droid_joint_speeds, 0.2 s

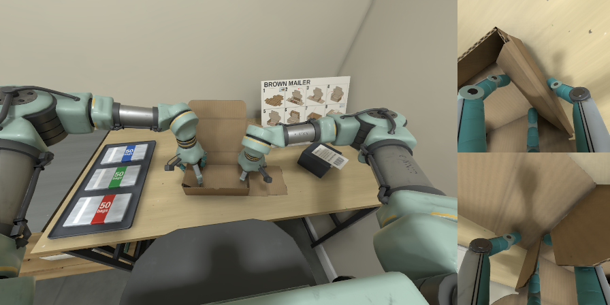R joints 87 36 -99 121 -147 100 153, 480 -140 22, 31 -3 -95, 10 100 0, 42, tips 0 -33 146, 23 14 144, -24 15 146. L joints 102 21 -112 100 -106 84 131, 484 71 41, 0 0 -100, 18 98 0, 67, tips 0 33 151, 43 -27 146, -34 -22 144. Torso joints 283. Base. Camera 106 -11 520, 69 -9 -72, -13 -99 0

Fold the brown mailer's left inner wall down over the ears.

[0.27, 0.01, 0.15, 0.10, 0.25, 0.21, -0.10, 0.22, 0.000, -0.052, 0.005, 0.132, 0.073, -0.036, -0.072, 0.039, -0.004, 0.00, 0.00, 0.00, 0.01, 0.00, 0.00, 0.01, 0.63, 0.000, 0.000, 0.000, 0.000, 0.000, 0.000, 0.000, 0.000, 0.000, 0.000, 0.000, 0.000, 0.00]
